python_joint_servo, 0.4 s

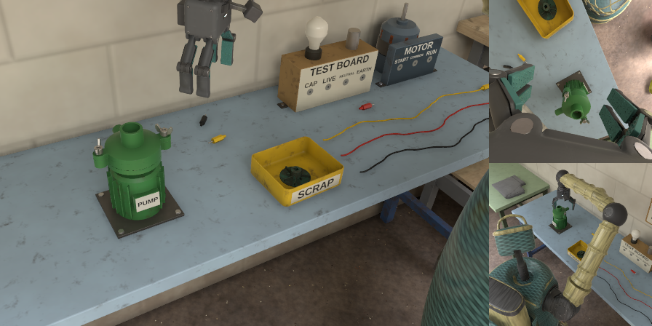R joints 140 13 65 91 -42 -81 42, 649 118 1075, 1 1 -100, -38 93 0, 112. Torso joints 414. Camera 108 717 1519, 47 -63 -62, -78 -63 5
arm.servo_j([2.440, 0.221, 1.135, 1.593, -0.729, -1.422, 0.728])
arm.gripper.move(0.112)
torso.move(0.414)

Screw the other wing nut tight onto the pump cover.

arm.servo_j([2.450, 0.227, 1.137, 1.600, -0.720, -1.429, 0.729])
